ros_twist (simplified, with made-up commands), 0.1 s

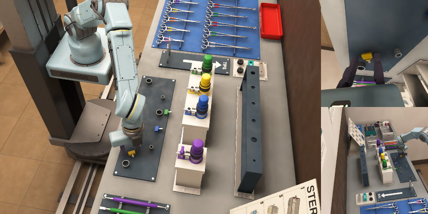R 421 -500 23, 7 -13 -99, 87 49 -1, 38. Base. Camera 607 -1026 917, -12 62 -77, 98 19 0

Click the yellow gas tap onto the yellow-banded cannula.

twist: {linear: {x: 0.004, y: 0.002, z: -0.004}, angular: {x: 0.00, y: 0.00, z: 0.00}}
gripper: {position: 0.038}
cmd_vel: {linear: {x: 0.000, y: 0.000}, angular: {z: 0.00}}
